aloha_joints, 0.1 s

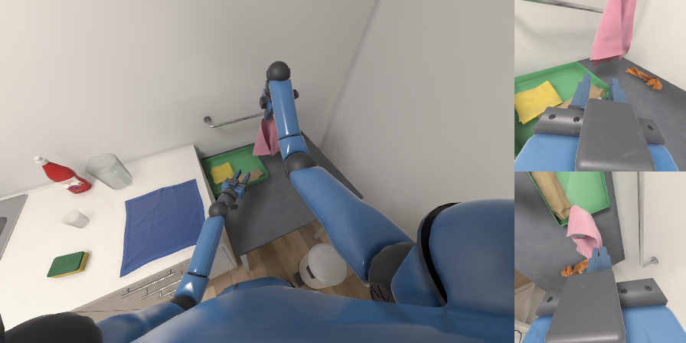R joints -3 59 68 1 -107 -94, 761 -178 1161, 34 4 -94, 93 12 34, 2. L joints -21 0 96 40 -18 -40, 598 -37 971, 83 -54 -14, -55 -84 0, 36. Torso joints 703. Base. Head -10 52. Camera 104 -13 1622, 60 -11 -79, -17 -98 0
[-0.375, 0.004, 1.678, 0.690, -0.322, -0.693, 0.38, -0.047, 1.027, 1.186, 0.025, -1.867, -1.638, 0.02, 0.703, 0.000, 0.000, 0.000, -0.176, 0.909]

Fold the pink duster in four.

[-0.377, 0.004, 1.678, 0.685, -0.321, -0.688, 0.38, -0.047, 1.027, 1.186, 0.025, -1.867, -1.638, 0.00, 0.703, 0.000, 0.000, 0.000, -0.176, 0.909]
